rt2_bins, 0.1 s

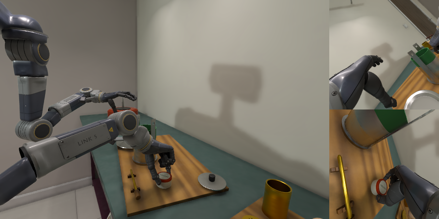R 546 -45 48, 27 -26 -93, 72 70 2, 30, tips 15 15 124, 15 76 125, 6 44 67, -10 40 59, -21 40 54. L 429 336 212, 70 -23 -68, -60 33 -73, 96, tips 15 18 119, 21 -112 120, 4 -113 122, -13 -113 118, -28 -110 98. Base. Camera 427 -509 360, 24 95 -18, 97 -24 2

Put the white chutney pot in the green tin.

0 123 132 140 128 128 128 216 128 128 128 128 128 128 128 128 127 128 128 128 128 128 128 128 128 128 128 128 128 0 128 128 128 128 128 128 128 128 128 128 128 128 128 128 128 128 128 128
